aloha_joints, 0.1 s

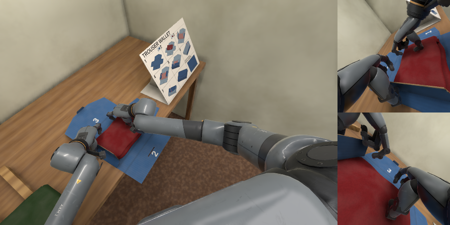R joints 33 23 -60 78 28 -26 15, 599 52 29, 18 19 -96, 65 71 26, 30, tips 16 14 108, 27 78 109, 6 44 75, -13 40 66. L joints -6 26 -31 111 -5 -49 32, 513 160 56, 20 -1 -98, -96 19 -20, 29, tips 17 -15 108, 27 -77 109, 6 -44 74, -13 -40 64. Torso joints 744. Base. Camera 113 -25 690, 56 -20 -81, -34 -94 0
[-0.107, 0.456, -0.541, 1.934, -0.095, -0.849, 0.551, 0.30, 0.017, -0.015, 0.108, 0.027, -0.077, 0.109, 0.006, -0.044, 0.074, -0.013, -0.040, 0.064, 0.584, 0.396, -1.044, 1.362, 0.497, -0.459, 0.267, 0.31, 0.016, 0.014, 0.108, 0.027, 0.078, 0.109, 0.006, 0.044, 0.075, -0.013, 0.040, 0.066, 0.744, 0.000, 0.000, 0.000]

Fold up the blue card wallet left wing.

[-0.103, 0.444, -0.540, 1.893, -0.080, -0.822, 0.561, 0.14, 0.023, -0.018, 0.106, 0.027, -0.077, 0.109, 0.006, -0.042, 0.075, -0.013, -0.040, 0.069, 0.587, 0.386, -1.049, 1.334, 0.505, -0.441, 0.261, 0.33, 0.019, 0.012, 0.108, 0.027, 0.078, 0.109, 0.006, 0.044, 0.075, -0.013, 0.040, 0.066, 0.743, 0.000, 0.000, 0.000]
